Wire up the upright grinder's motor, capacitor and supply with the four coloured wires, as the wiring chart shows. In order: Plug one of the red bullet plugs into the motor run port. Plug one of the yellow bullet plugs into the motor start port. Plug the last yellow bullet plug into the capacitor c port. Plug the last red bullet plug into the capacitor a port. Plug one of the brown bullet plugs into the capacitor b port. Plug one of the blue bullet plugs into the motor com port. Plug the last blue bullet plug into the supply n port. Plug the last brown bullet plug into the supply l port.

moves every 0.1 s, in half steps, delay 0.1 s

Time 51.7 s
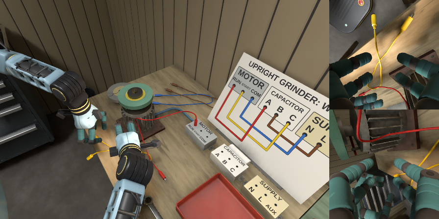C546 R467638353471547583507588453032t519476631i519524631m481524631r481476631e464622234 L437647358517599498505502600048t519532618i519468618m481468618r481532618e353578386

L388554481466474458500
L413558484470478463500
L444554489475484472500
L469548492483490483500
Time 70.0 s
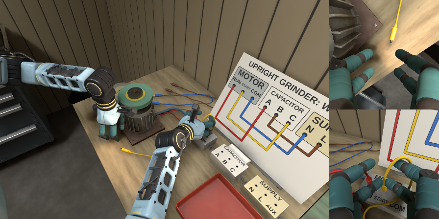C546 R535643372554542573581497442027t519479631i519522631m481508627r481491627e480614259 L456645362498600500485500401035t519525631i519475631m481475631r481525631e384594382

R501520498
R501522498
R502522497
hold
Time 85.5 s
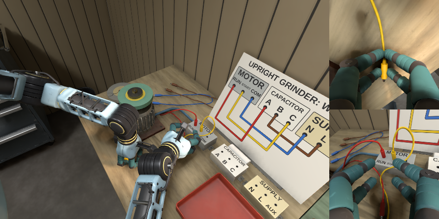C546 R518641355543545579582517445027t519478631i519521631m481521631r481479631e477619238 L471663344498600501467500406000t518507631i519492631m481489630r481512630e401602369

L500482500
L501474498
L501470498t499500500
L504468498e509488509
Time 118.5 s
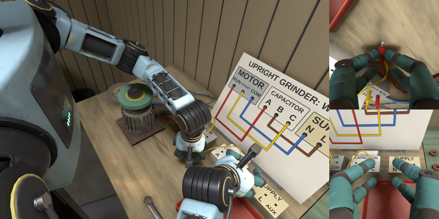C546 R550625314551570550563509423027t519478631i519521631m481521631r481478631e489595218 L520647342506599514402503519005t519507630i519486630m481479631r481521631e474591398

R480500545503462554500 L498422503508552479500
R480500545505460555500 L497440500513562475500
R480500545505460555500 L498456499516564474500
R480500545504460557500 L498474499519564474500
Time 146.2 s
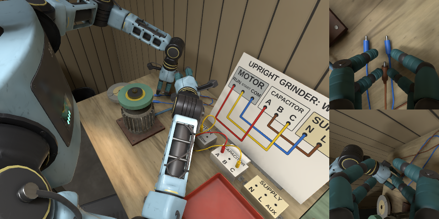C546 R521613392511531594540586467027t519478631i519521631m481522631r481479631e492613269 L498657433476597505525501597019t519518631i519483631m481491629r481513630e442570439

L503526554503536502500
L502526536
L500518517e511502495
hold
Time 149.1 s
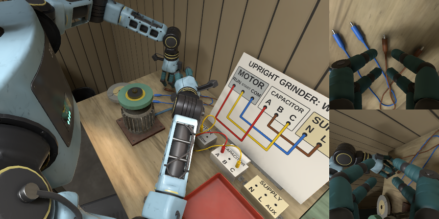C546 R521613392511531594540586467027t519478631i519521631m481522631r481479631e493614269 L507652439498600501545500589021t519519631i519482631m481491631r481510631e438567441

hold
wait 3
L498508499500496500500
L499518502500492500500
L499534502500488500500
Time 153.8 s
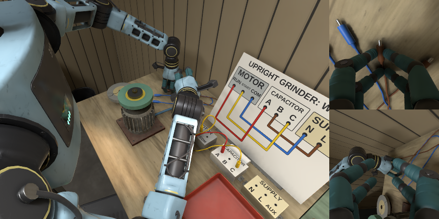C546 R521613392511531594540586467027t519478631i519521631m481522631r481479631e493614269 L507663440498600501539500592006t519504631i519482633m481493630r481507630e441572439

Lt499491496i500515495
hold
hold
hold
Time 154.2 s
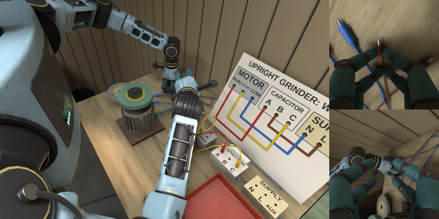C546 R521613392511531594540586467027t519478631i519521631m481522631r481479631e493614269 L507663440498600501539500592006t519504631i519482633m481492631r481507630e441572439

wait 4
R502498494 L498500496
R503496492499498502500 L498498496
R508494489498498503500 L500494497
R511492485495496506500 L501490496
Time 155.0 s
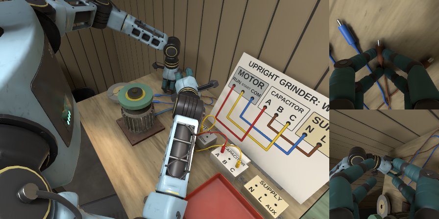C546 R522613392510532594539586467027t519478631i519521631m481522631r481479631e493613268 L507663439498600501539500592006t519504631i519482633m481492631r481507630e441572439

R513490482497496508500 L502484497
R512488479497496508500 L504478495i500514496
R512490479497496508500 L506468495i500513497
R512490479494496508500 L510454490i500513497
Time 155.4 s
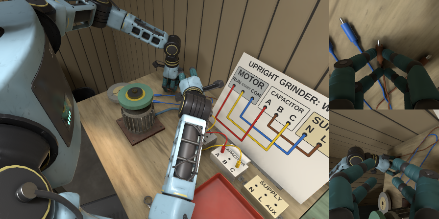C546 R524612389507534594536587466027t519478631i519521631m481522631r481479631e496611266 L508660439498600501539500592006t519503631i519481633m481493631r481507630e440570439

R513490482494496508500 L516436477499500494500e493476507
R514490481494496508500 L520420462495500486500t500492496i500513496e482470512
R514490481494496508500 L522410445494500478500t500493497i500513497e472464515
R514490481494496508500 L523406433491500471500
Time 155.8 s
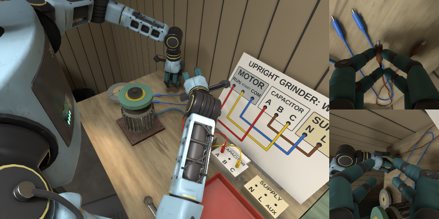C546 R526610386503538593533587464027t519478631i519521631m481522631r481479631e499609265 L511648434504600499539499592006t519503630i519480634m481493631r481507630e437566441

R513490482494496508500 L524410421489500467500
R513490482494496508500e523482495 L524414416488502465500
R513492482493496510500 L525418410490502463500
R513492485493496510500 L527422408488502462500
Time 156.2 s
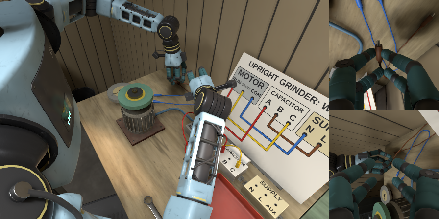C546 R529609383499541591529587461027t519478631i519521631m481522631r481479631e503607264 L516633421524597494539496592006t519502631i519480635m481493631r481507630e431562443

R512492487493496510500 L526426405488500462500
R511492488494494508500 L526430405487500463500
R510494493494494508500 L523440413489500467500
R508498496494496508500 L520450424490502473500
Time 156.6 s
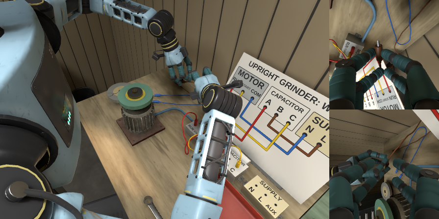C546 R531608382494544589526587459027t519478631i519521631m481522631r481479631e505605264 L521621405544589489537493592006t519502631i519480635m481493631r481507630e428561443

R505502504 L516464440492502480500
R501504508 L513474455494502484500
R499506509 L507484473
R498504506500500500500
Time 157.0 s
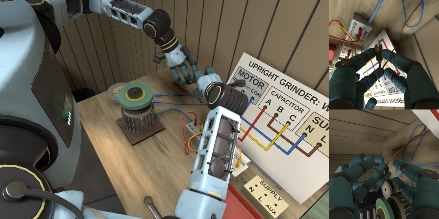C546 R531609383492546588524587457027t519478631i519521631m481522631r481479631e506604266 L524616397553584485537493592006t519502631i519480635m481493631r481507630e429561443

hold
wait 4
R498498496
R496498495
hold
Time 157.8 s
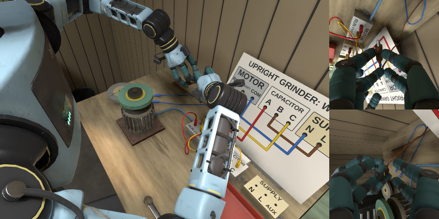C546 R531609383492546588524587457027t519478631i519521631m481522631r481479631e506604267 L524616397553583485538493592006t519502631i519480635m481493631r481507630e429561443

hold
hold
Lm500491501r500510501
Li500512497m500491500r500509500
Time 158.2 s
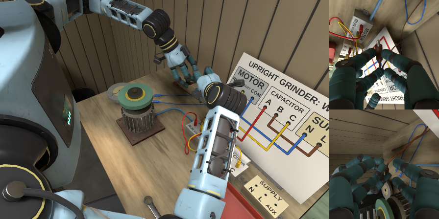C546 R531609383492546588524587457027t519478631i519521631m481522631r481479631e506604266 L524616397553583485538493592006t519502631i519480635m481493631r481507630e429561443

Lm500484504r500517504
Lm500482503r500518503
Li500512498m500482503r500518503
Lm500482501r500518501
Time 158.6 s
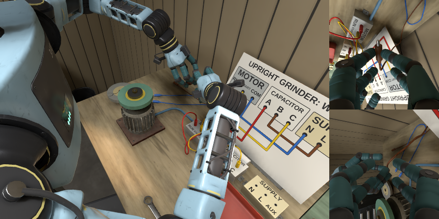C546 R531609383492546588524587457027t519478631i519521631m481522631r481479631e506604266 L524616397553583485538493592006t519502630i519479635m481475634r481525634e429561443

Li500511498m500483500r500518500
Lm500484499r500516499
Lm500486498r500514498
hold
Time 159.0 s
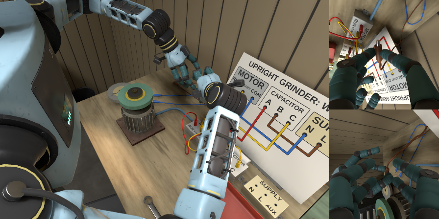C546 R531609383492546588524587457027t519478631i519521631m481522631r481479631e506604267 L524616397553583485538493592006t519501630i519479636m481456634r481545634e429561443

hold
R499510509
R498522520
R495530531
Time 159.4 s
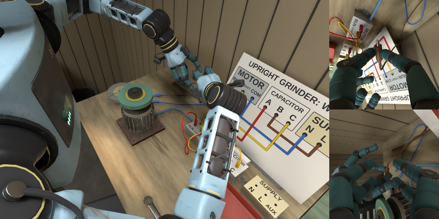C546 R531610384492546588524587457027t519478631i519521631m481522631r481479631e506604268 L524615397553583485538493592006t519501630i519479636m481449633r481552633e429561443

R494528535
R494524535
R495520534
R495516528
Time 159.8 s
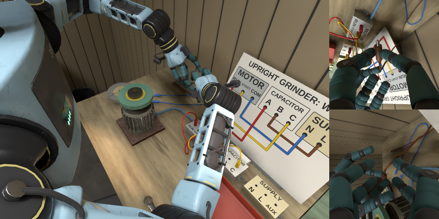C546 R531615390491546588524587457027t519478631i519521631m481522631r481479631e505604273 L524616397553583485538493592006t519501630i519479636m481449633r481552633e429561443

R496512522
hold
hold
Lm500495498r500504498
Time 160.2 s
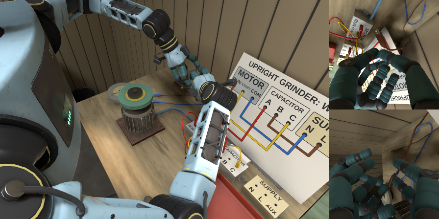C546 R530617394491546588524587457027t519478631i519522631m481522631r481479631e504604276 L524616397553583485538493592000t519498629i519486634m481449633r481552633e429561443

hold
hold
hold
R499496492 Lt500503501i500500499m500511502r500489502
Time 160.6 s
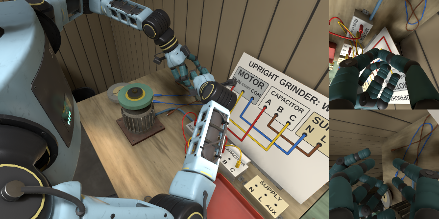C546 R530617394492546588524587457027t519478631i519522631m481522631r481479631e504604276 L524616397553583485538493592000t519498629i519486634m481444631r481555631e429561443

R499492484 L497500498t500523502i500489497m500530500r500470500
R500486473 L486504502496494505500t500522502
R503482465 L475510507492488511500t500522502
R503478458 L466518510482474524500t500511501
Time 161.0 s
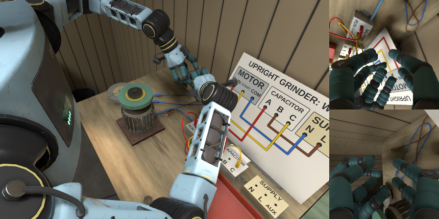C546 R531616391492546588524587457027t519478631i519522631m481522631r481479631e504605273 L523616398552584485535495594027t519520631i519477632m481471631r481529631e428561443

R502476457 L464526509475460534500t500506500
R502476457 L464532506470448545500
R503478458 L467536505471440551500
R504480461 L467538501474438553500
